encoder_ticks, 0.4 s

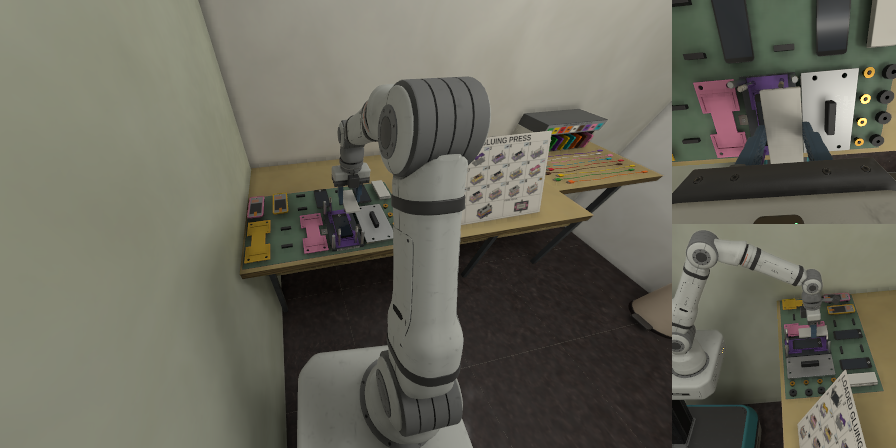R joints -4 22 98 0 60 -2, 585 37 973, 0 0 -100, 10 -99 0, 47. Torso joints 423. Camera 4 142 1456, 70 -7 -72, -10 -99 0
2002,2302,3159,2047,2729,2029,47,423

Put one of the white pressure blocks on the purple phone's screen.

1968,2317,3260,2050,2615,2061,41,423
